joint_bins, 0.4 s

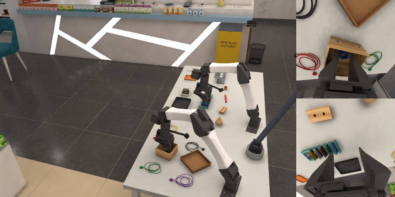R joints 1 21 79 77 91 0, 397 -295 121, 6 -1 -100, -2 100 -1, 75. L joints 13 40 69 72 99 17, 448 226 43, 2 15 -99, -8 99 15, 28. Camera -68 1299 1147, 44 -73 -53, -87 -49 -5

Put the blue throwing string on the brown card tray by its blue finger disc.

128 128 128 128 128 128 255 128 144 118 137 128 128 94
